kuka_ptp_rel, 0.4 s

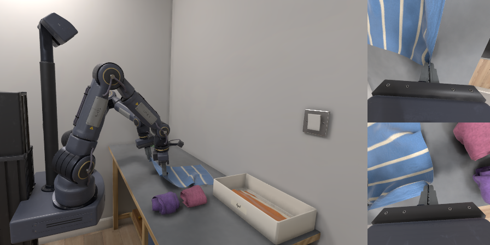R joints -40 27 -35 113 3 36 22, 439 -129 846, 17 14 -98, -28 -94 -18, 2. L joints 28 41 61 114 -69 66 -22, 443 124 846, 22 0 -98, -98 0 -22, 2. Torso joints 410. Base. Camera 83 -1029 1231, 44 89 -14, 90 -44 4

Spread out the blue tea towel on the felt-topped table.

R: PTP_REL {A1 3.06, A2 -0.65, A3 2.92, A4 6.58, A5 1.07, A6 -2.69, A7 -5.26}
R: GRIP(1.4)
L: PTP_REL {A1 1.47, A2 0.63, A3 -0.24, A4 6.87, A5 -0.55, A6 -1.92, A7 4.53}
L: GRIP(0.3)
